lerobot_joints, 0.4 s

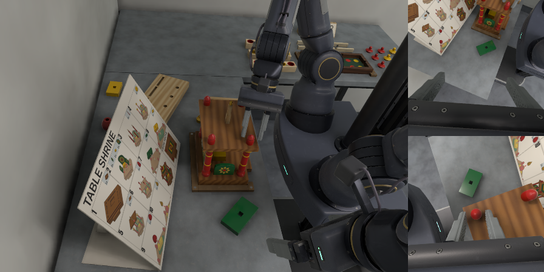R joints -4 23 43 125 -30 32 -9, 311 50 1003, 12 44 -89, 97 -25 0, 33. L joints -8 -4 -47 89 11 93 -112, 314 404 1145, 17 -50 -85, -95 -32 0, 110. Torso joints 516. Base. Camera 532 621 1587, -11 -69 -72, -99 6 10
{"right_j1.pos": -3.6, "right_j2.pos": 22.8, "right_j3.pos": 43.1, "right_j4.pos": 124.9, "right_j5.pos": -30.1, "right_j6.pos": 32.0, "right_j7.pos": -8.6, "right_grip.pos": 30, "left_j1.pos": -7.9, "left_j2.pos": -4.5, "left_j3.pos": -47.1, "left_j4.pos": 88.8, "left_j5.pos": 10.8, "left_j6.pos": 92.9, "left_j7.pos": -111.6, "left_grip.pos": 100, "t1.pos": 515.6, "forward.pos": 0.0, "left.pos": 0.0, "turn_left.pos": 0.0}

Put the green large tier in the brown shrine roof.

{"right_j1.pos": -15.6, "right_j2.pos": 26.0, "right_j3.pos": 39.4, "right_j4.pos": 115.8, "right_j5.pos": -32.5, "right_j6.pos": 41.8, "right_j7.pos": 3.1, "right_grip.pos": 69, "left_j1.pos": -7.9, "left_j2.pos": -4.3, "left_j3.pos": -47.2, "left_j4.pos": 88.7, "left_j5.pos": 10.9, "left_j6.pos": 92.9, "left_j7.pos": -111.7, "left_grip.pos": 100, "t1.pos": 515.6, "forward.pos": -0.2, "left.pos": 0.1, "turn_left.pos": 0.0}
